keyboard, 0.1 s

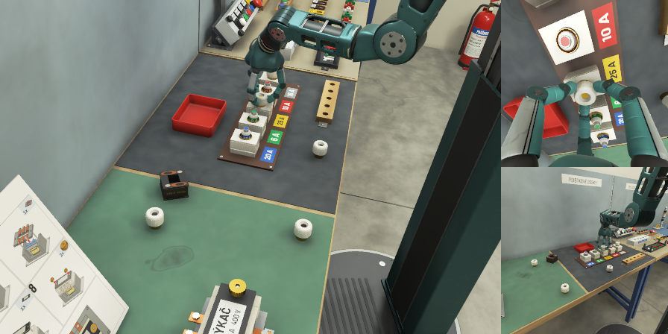R 80 680 1152, 0 100 0, 47 0 -88, 30, tips 0 -23 152, 21 12 153, -21 12 152. Base. Camera 749, 5 62 78, 100 -8 0

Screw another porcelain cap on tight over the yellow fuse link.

> d1 q2 z2 thumb 0 -1 0 index 1 1 0 middle 0 1 0
